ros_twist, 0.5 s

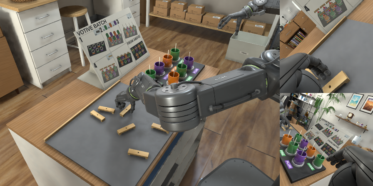R 520 -256 187, -3 44 -90, 59 73 34, 81, tips 13 -10 103, 18 89 104, 3 90 105, -11 90 102, -24 88 86. L 469 439 25, 0 1 -100, -95 -32 0, 39, tips 13 -14 105, 20 -65 106, 5 -65 105, -8 -33 55, -18 -33 50. Base. Camera -129 807 662, 63 -46 -62, -59 -81 1

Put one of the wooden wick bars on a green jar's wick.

right_twist: {linear: {x: 0.000, y: 0.000, z: 0.000}, angular: {x: 0.00, y: 0.00, z: 0.00}}
right_gripper: {position: 0.081}
right_thumb: {thumb_x: 0.000, thumb_y: 0.000, thumb_z: 0.000}
right_index: {index_x: 0.000, index_y: 0.000, index_z: 0.000}
right_middle: {middle_x: 0.000, middle_y: 0.000, middle_z: 0.000}
right_ring: {ring_x: 0.000, ring_y: 0.000, ring_z: 0.000}
right_little: {little_x: 0.000, little_y: 0.000, little_z: 0.000}
left_twist: {linear: {x: 0.000, y: 0.000, z: 0.000}, angular: {x: 0.00, y: 0.00, z: 0.00}}
left_gripper: {position: 0.024}
left_thumb: {thumb_x: 0.000, thumb_y: -0.017, thumb_z: 0.000}
left_index: {index_x: 0.000, index_y: 0.017, index_z: 0.000}
left_middle: {middle_x: 0.000, middle_y: 0.016, middle_z: 0.000}
left_ring: {ring_x: 0.000, ring_y: 0.000, ring_z: 0.000}
left_little: {little_x: 0.000, little_y: 0.000, little_z: 0.000}
cmd_vel: {linear: {x: 0.000, y: 0.000}, angular: {z: 0.000}}
